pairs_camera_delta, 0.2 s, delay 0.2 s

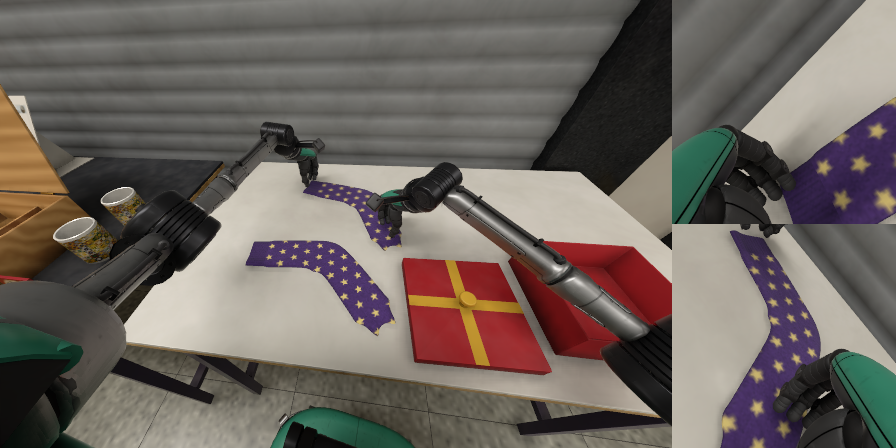R 136 6 581, 4 71 71, -25 -68 69, 33, tips 15 23 124, 21 71 125, 4 71 125, -12 72 122, -28 74 109. L -87 -149 752, 4 72 70, -34 66 -67, 29, tips 15 -25 124, 21 -69 125, 4 -68 125, -12 -70 122, -27 -71 109. Base. Head 15 37. Camera 1283, -4 -71 -71

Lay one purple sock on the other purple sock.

R: position x=-1 y=+23 z=+20 rotation rx=+0.1 ry=-0.3 rz=-0.2 grip=-1 thumb thumb_x=+1 thumb_y=+0 thumb_z=+0 index index_x=+0 index_y=+0 index_z=+0 middle middle_x=+0 middle_y=+0 middle_z=+0 ring ring_x=+0 ring_y=+0 ring_z=+0 little little_x=+0 little_y=+0 little_z=+0 | L: position x=-1 y=+20 z=+22 rotation rx=-0.3 ry=-0.3 rz=-0.3 grip=-1 thumb thumb_x=+0 thumb_y=+0 thumb_z=+0 index index_x=+0 index_y=+0 index_z=+0 middle middle_x=+0 middle_y=+0 middle_z=+0 ring ring_x=+0 ring_y=+0 ring_z=+0 little little_x=+0 little_y=+0 little_z=+0
